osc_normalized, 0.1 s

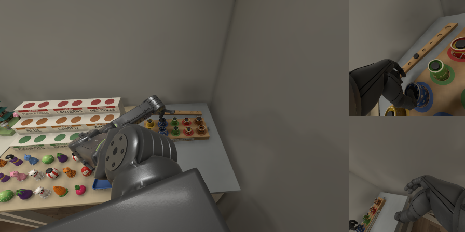R 308 -3 148, -8 99 -14, 97 4 -25, 55, tips 12 6 104, 20 73 106, 6 73 105, -9 34 55, -18 32 50. L 218 637 63, 0 0 -100, -41 -91 0, 22, tips 13 -16 90, 14 -63 91, 6 -37 62, -8 -34 55, -18 -33 50. Base. Head 69 44. Camera 80 78 627, 26 67 -69, 93 -36 0

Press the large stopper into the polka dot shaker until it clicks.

[-0.003, -0.007, 0.001, 0.000, 0.000, 0.000, -0.36, 0.000, 0.000, 0.000, 0.000, 0.000, 0.000, 0.000, 0.000, 0.000, 0.000, 0.000, 0.000, 0.000, 0.000, 0.000, -0.003, -0.007, -0.038, 0.003, -0.001, 0.000, 0.44, 0.000, 0.000, 0.000, 0.000, 0.000, 0.000, 0.000, 0.000, 0.000, 0.000, 0.000, 0.000, 0.000, 0.000, 0.000, 0.000, 0.000, 0.000, 0.000, 0.000]
